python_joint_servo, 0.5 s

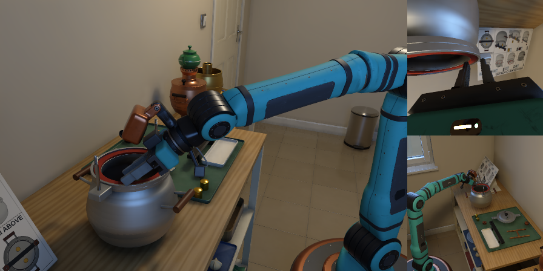R joints -36 2 100 -22 29 30, 719 426 210, 73 30 -62, -36 93 4, 25. Camera 414 994 601, 22 -88 -42, -97 -26 4
arm.servo_j([-0.626, 0.030, 1.737, -0.378, 0.508, 0.526])
arm.gripper.move(0.025)

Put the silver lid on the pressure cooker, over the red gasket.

arm.servo_j([-0.572, -0.020, 1.662, -0.337, 0.624, 0.477])
arm.gripper.move(0.041)
